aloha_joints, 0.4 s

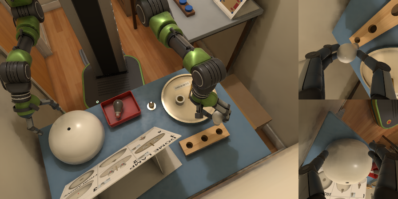R joints 0 -5 107 -11 -61 -143, 521 -212 82, 13 20 -97, -86 51 -1, 99, tips 0 -59 146, 12 58 147, -12 58 147. L joints 16 30 71 3 -100 39, 677 439 136, 38 48 -79, -44 -66 -61, 38, tips 0 27 144, 12 -27 146, -12 -27 146. Torso joints 659. Base. Camera 933 168 868, -46 5 -89, 20 98 -5
[0.282, 0.516, 1.234, 0.059, -1.750, 0.680, 0.30, 0.000, 0.027, 0.144, 0.012, -0.027, 0.146, -0.012, -0.027, 0.146, 0.001, -0.084, 1.868, -0.200, -1.070, -2.493, 0.79, 0.000, -0.059, 0.146, 0.012, 0.058, 0.147, -0.012, 0.058, 0.147, 0.659, 0.000, 0.000, 0.000]

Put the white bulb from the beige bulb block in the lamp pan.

[0.139, 0.281, 1.623, 0.072, -1.900, 1.347, 0.18, 0.000, 0.002, 0.134, 0.012, -0.007, 0.140, -0.012, -0.007, 0.140, 0.000, -0.083, 1.867, -0.201, -1.069, -2.493, 0.79, 0.000, -0.059, 0.146, 0.012, 0.058, 0.147, -0.012, 0.058, 0.147, 0.659, 0.000, 0.000, 0.000]
